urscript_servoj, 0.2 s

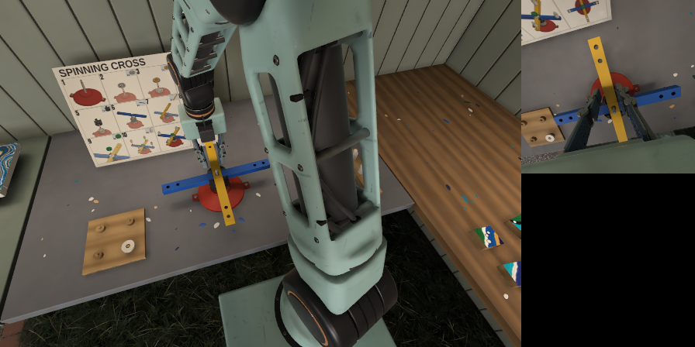R joints -19 21 -3 115 0 41 15, 455 121 112, 6 0 -100, 2 -100 0, 34. Torso joints 370. Base. Camera -9 115 647, 57 -16 -81, -28 -96 0
servoj([-0.3341, 0.3580, -0.0550, 2.0155, 0.0055, 0.7122, 0.2541])
rq_move(192)
set_torso([0.370])
set_base([0.000, 0.000, 0.0000])

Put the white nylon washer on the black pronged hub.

servoj([-0.3701, 0.3015, -0.0490, 2.0022, -0.0048, 0.7827, 0.2974])
